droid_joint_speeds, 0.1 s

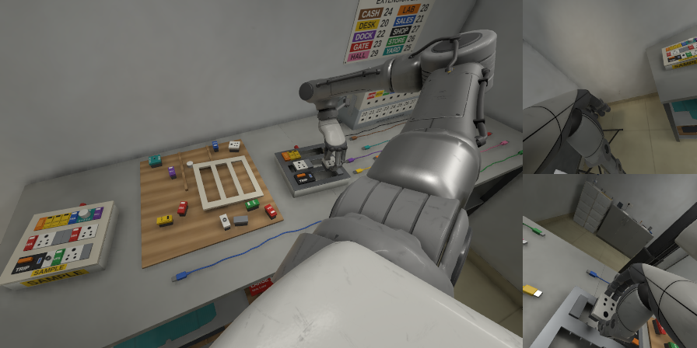R joints -18 99 -9 94 119 -94 -149, 260 -675 108, 0 0 -100, -78 62 0, 41, tips 14 21 134, 25 78 135, 6 78 135, -11 46 60. L joints 35 137 -59 133 103 -19 18, 406 561 310, 0 0 -100, -100 0 0, 104, tips 9 10 133, 25 -112 135, 6 -113 135, -11 -113 131. Torso joints 782. Base. Head -52 46. Camera 101 -65 642, 42 -55 -72, -79 -61 0

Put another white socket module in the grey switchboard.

[-0.03, -0.01, -0.02, 0.01, -0.07, 0.01, -0.11, 0.75, 0.000, 0.000, 0.000, 0.000, 0.000, 0.000, 0.000, 0.000, 0.000, 0.000, 0.000, 0.000, 0.00, 0.00, 0.00, 0.00, 0.00, 0.00, 0.00, 0.00, 0.000, 0.000, 0.000, 0.000, 0.000, 0.000, 0.000, 0.000, 0.000, 0.000, 0.000, 0.000, 0.000, 0.000, 0.000, 0.00, 0.00, 0.00]
